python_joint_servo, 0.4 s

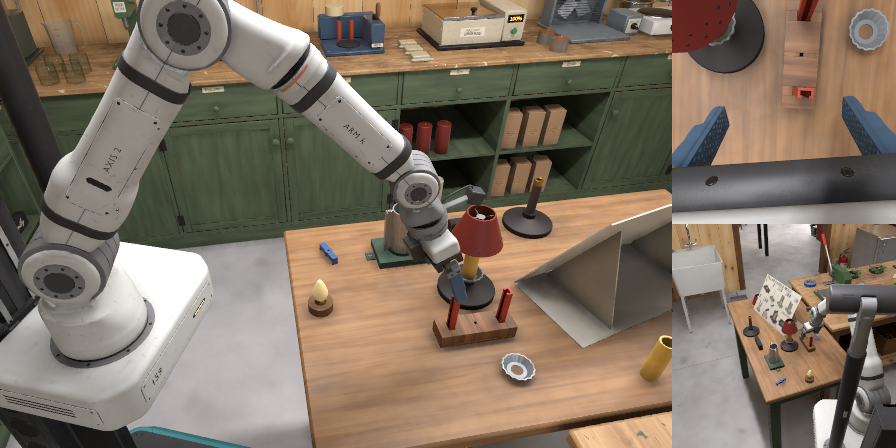R joints -21 30 106 3 23 -13, 614 213 146, 32 14 -94, 51 -86 4, 98. Torso joints 560. Base. Camera 571 -443 735, -18 78 -60, 98 22 -1
arm.servo_j([-0.359, 0.524, 1.856, 0.051, 0.405, -0.222])
arm.gripper.move(0.098)
torso.move(0.560)
base.move(0.000, 0.000, 0.000)

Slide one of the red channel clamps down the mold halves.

arm.servo_j([-0.321, 0.569, 1.810, 0.066, 0.410, -0.130])
base.move(0.000, 0.000, 0.001)
